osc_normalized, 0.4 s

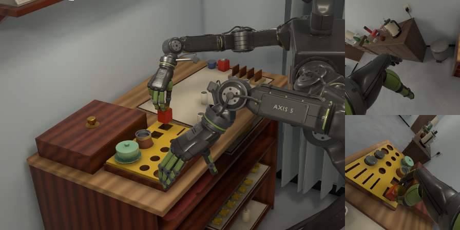R 539 -153 925, 4 5 -100, 30 95 6, 29, tips 17 20 125, 24 65 126, 6 63 125, -10 43 56, -22 42 51. L 341 490 1097, 0 0 -100, -92 -38 0, 96, tips 15 12 123, 21 -106 124, 4 -106 125, -13 -107 122, -28 -104 102. Base. Camera 185 1368 1750, 18 -86 -49, -98 -18 -6

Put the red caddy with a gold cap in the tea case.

[-0.013, 0.032, -0.080, 0.005, -0.001, 0.021, 0.70, 0.000, 0.000, 0.000, 0.000, 0.000, 0.000, 0.000, 0.000, 0.000, 0.000, 0.000, 0.000, 0.000, 0.000, 0.000, 0.000, 0.000, 0.000, 0.000, 0.000, 0.000, -1.00, 0.000, 0.000, 0.000, 0.000, 0.000, 0.000, 0.000, 0.000, 0.000, 0.000, 0.000, 0.000, 0.000, 0.000, 0.000, 0.000, 0.000, 0.000]
